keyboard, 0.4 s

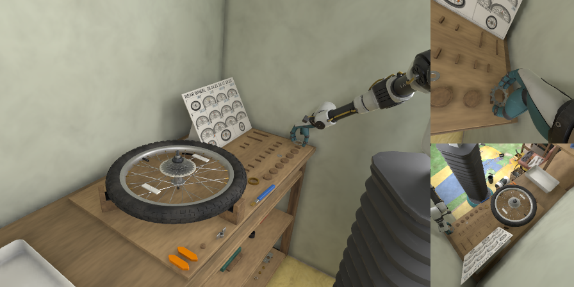R 443 654 1353, -1 100 1, -51 -2 86, 50, tips 15 14 124, 24 79 125, 6 79 125, -10 40 57, -21 40 52. Base. Camera 1477, 2 45 89, 100 -4 0

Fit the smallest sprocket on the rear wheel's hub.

> a5 r6 s4 x15 ring 0 1 -1
